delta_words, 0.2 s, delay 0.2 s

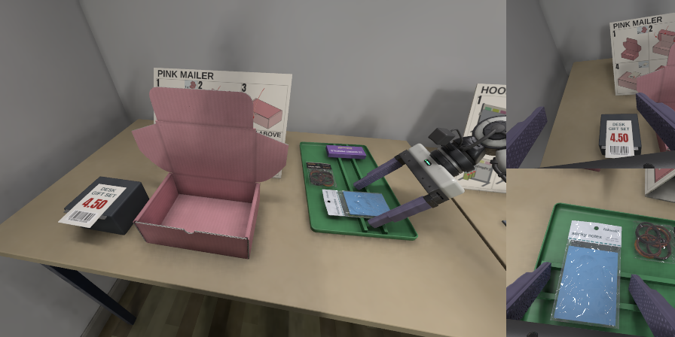R 288 397 340, -62 78 6, 10 0 100, 112. L -395 100 216, -5 50 87, 100 7 2, 128. Base. Head 0 40. Camera 430, 0 64 77, 100 0 0

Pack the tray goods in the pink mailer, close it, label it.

R right 0 close 37 B500500500
